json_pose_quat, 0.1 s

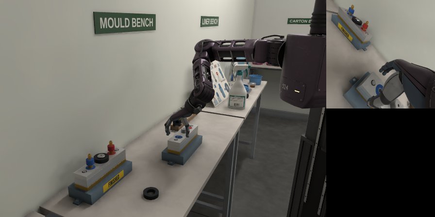R 449 -214 118, 0 0 -100, 87 -49 0, 67, tips 13 0 104, 20 79 105, 5 79 105, -8 34 55, -18 33 50. Base. Camera 703 755 559, -19 -93 -32, -98 19 0
{"arm": {"position": [0.449, -0.214, 0.118], "rotation": [0.000, -0.863, -0.505, 0.002], "gripper": 0.067, "thumb": [0.013, 0.000, 0.104], "index": [0.020, 0.079, 0.105], "middle": [0.005, 0.079, 0.105], "ring": [-0.008, 0.034, 0.055], "little": [-0.018, 0.033, 0.050]}, "base": [0.000, 0.000, 0.000]}

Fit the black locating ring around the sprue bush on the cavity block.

{"arm": {"position": [0.481, -0.167, 0.110], "rotation": [0.001, -0.845, -0.535, 0.002], "index": [0.020, 0.080, 0.105], "middle": [0.005, 0.079, 0.106], "little": [-0.018, 0.033, 0.049]}}
